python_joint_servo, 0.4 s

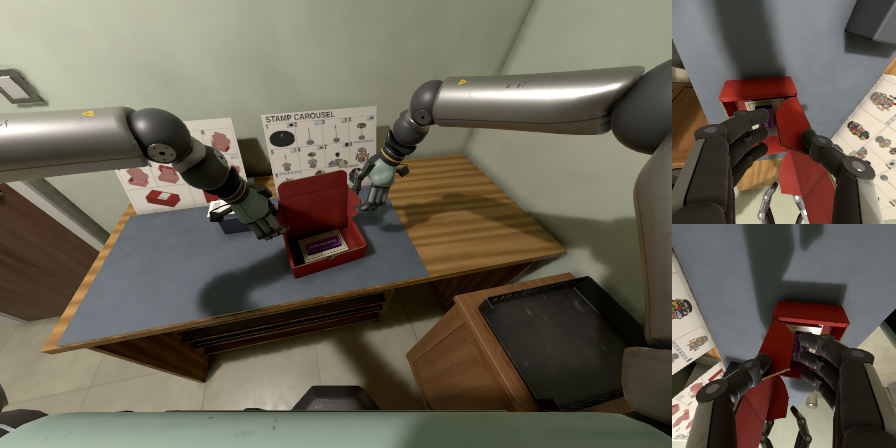R joints 115 25 -123 84 -46 35 -48, 625 -70 172, 1 41 -91, -89 -41 -19, 33, tips 0 -25 144, 23 26 147, 0 26 147, -23 25 147. L joints 118 51 -115 120 -56 4 -6, 537 161 172, 29 -30 -91, 94 28 20, 38, tips 0 29 145, 23 -26 147, 0 -26 147, -23 -26 147. Torso joints 737. Base. Head 0 48. Camera 134 1 612, 67 0 -75, 0 -100 0
right.servo_j([2.004, 0.441, -2.145, 1.466, -0.797, 0.609, -0.832])
right.gripper.move(0.033)
right.move_thumb(0.000, -0.025, 0.144)
right.move_index(0.023, 0.026, 0.147)
right.move_middle(0.000, 0.026, 0.147)
right.move_ring(-0.023, 0.025, 0.147)
left.servo_j([2.055, 0.889, -2.013, 2.095, -0.971, 0.063, -0.099])
left.gripper.move(0.038)
left.move_thumb(0.000, 0.029, 0.145)
left.move_index(0.023, -0.026, 0.147)
left.move_middle(0.000, -0.026, 0.147)
left.move_ring(-0.023, -0.026, 0.147)
torso.move(0.737)
base.move(0.000, 0.000, 0.000)
head.move(0.000, 0.838)

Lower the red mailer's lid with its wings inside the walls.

right.servo_j([2.000, 0.409, -2.242, 1.345, -0.721, 0.746, -1.532])
right.gripper.move(0.036)
right.move_thumb(0.000, -0.027, 0.145)
right.move_index(0.023, 0.026, 0.146)
right.move_middle(0.000, 0.026, 0.146)
right.move_ring(-0.023, 0.026, 0.146)
left.servo_j([2.093, 0.971, -2.098, 2.071, -0.902, 0.129, -0.868])
left.gripper.move(0.037)
left.move_thumb(0.000, 0.028, 0.146)
torso.move(0.738)
